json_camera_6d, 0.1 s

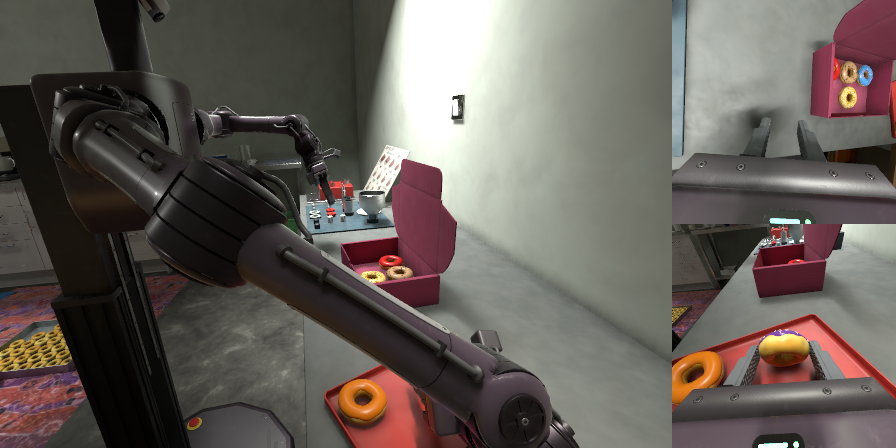R 160 235 502, -10 9 99, 99 -10 11, 65. L -16 -79 1082, 40 91 -5, 8 -9 -99, 35. Base. Camera 431, -6 -95 -31
{"right": {"position": [0.160, 0.235, 0.502], "rotation": [-0.107, -0.991, 0.079, 0.989, -0.098, 0.110], "gripper": 0.065}, "left": {"position": [-0.016, -0.079, 1.082], "rotation": [0.912, -0.395, 0.107, 0.077, -0.090, -0.993], "gripper": 0.035}, "base": [0.000, 0.000, 0.000]}

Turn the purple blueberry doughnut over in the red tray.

{"right": {"position": [0.160, 0.241, 0.499], "rotation": [-0.106, -0.991, 0.080, 0.989, -0.097, 0.109], "gripper": 0.064}, "left": {"position": [-0.016, -0.079, 1.082], "rotation": [0.912, -0.396, 0.107, 0.077, -0.091, -0.993], "gripper": 0.035}, "base": [0.000, 0.000, 0.000]}
